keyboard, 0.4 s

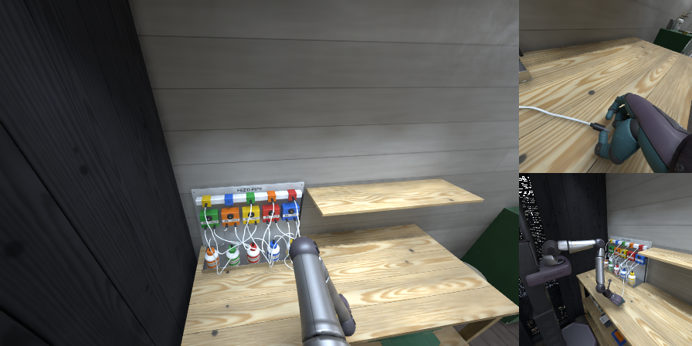R 358 993 461, -25 90 36, 83 1 55, 13, tips 17 27 107, 18 67 108, 6 44 74, -10 40 66, -21 39 60. Base. Camera 1012, 0 47 88, 100 0 0

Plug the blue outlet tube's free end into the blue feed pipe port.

> a2 f13 w4 x1
